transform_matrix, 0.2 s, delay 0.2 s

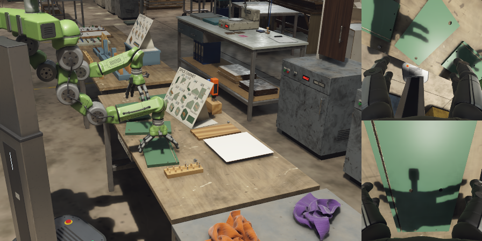R 444 -378 17, 0 0 -100, -84 54 0, 126, tips 18 -98 129, 18 98 131, -18 98 131, -18 -98 131. L 547 -94 205, 0 0 -100, 0 -100 0, 126, tips 18 74 147, 18 -74 147, -18 -74 147, -18 74 147. Base. Camera -842 -1809 988, 66 65 -39, 70 -71 0
right matrix: -0.544 -0.839 -0.002 0.444 -0.839 0.544 0.002 -0.378 -0.001 0.003 -1.000 0.017; gripper: 0.126; thumb: 0.018 -0.098 0.129; index: 0.018 0.098 0.131; middle: -0.018 0.098 0.131; ring: -0.018 -0.098 0.131
left matrix: 1.000 0.000 -0.002 0.547 0.000 -1.000 0.002 -0.094 -0.002 -0.002 -1.000 0.205; gripper: 0.126; thumb: 0.018 0.074 0.147; index: 0.018 -0.074 0.147; middle: -0.018 -0.074 0.147; ring: -0.018 0.074 0.147
base: 0.000 0.000 0.000

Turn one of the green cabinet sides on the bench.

right matrix: -0.544 -0.839 0.002 0.444 -0.839 0.544 0.001 -0.377 -0.001 -0.001 -1.000 0.002; thumb: 0.018 -0.099 0.129; index: 0.018 0.099 0.130; middle: -0.018 0.099 0.130; ring: -0.018 -0.099 0.130
left matrix: 1.000 0.000 -0.001 0.547 0.000 -1.000 0.001 -0.094 -0.001 -0.001 -1.000 0.205
